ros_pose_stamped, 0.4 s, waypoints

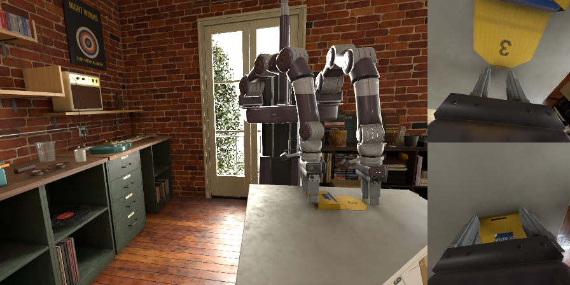R 434 -26 893, 1 1 -100, -100 9 -1, 87. L 454 170 880, 1 7 -100, -100 9 0, 36. Base. Camera 1190 -309 1211, -98 -7 -16, -7 100 -4
right_pose: {position: {x: 0.4344, y: -0.0264, z: 0.8932}, orientation: {x: -0.673, y: 0.740, z: 0.000, w: 0.004}}
right_gripper: {position: 0.0867}
left_pose: {position: {x: 0.4539, y: 0.1701, z: 0.8803}, orientation: {x: -0.673, y: 0.739, z: 0.022, w: 0.027}}
left_gripper: {position: 0.0360}
base: {forward: 0.0000, left: 0.0000, turn_left: 0.000}

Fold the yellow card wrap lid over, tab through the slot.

right_pose: {position: {x: 0.4333, y: -0.0271, z: 0.8834}, orientation: {x: -0.672, y: 0.740, z: -0.002, w: 0.004}}
right_gripper: {position: 0.0868}
left_pose: {position: {x: 0.4556, y: 0.1706, z: 0.8715}, orientation: {x: -0.672, y: 0.739, z: 0.022, w: 0.026}}
base: {forward: 0.0000, left: -0.0001, turn_left: 0.000}
